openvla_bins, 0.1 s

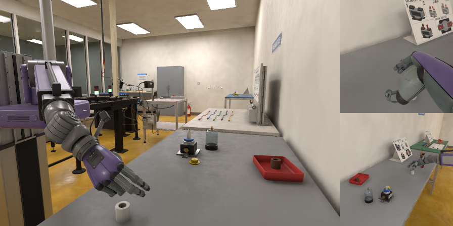R -77 169 479, 65 65 41, 43 13 -89, 54, tips 15 13 122, 23 82 123, 6 82 123, -8 32 78, -18 32 70. Base. Camera 312, -1 -99 -14

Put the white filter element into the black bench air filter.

117 132 123 128 130 129 148 128 128 128 128 128 128 128 128 128 128 128 128 128 128 128 128 128 128
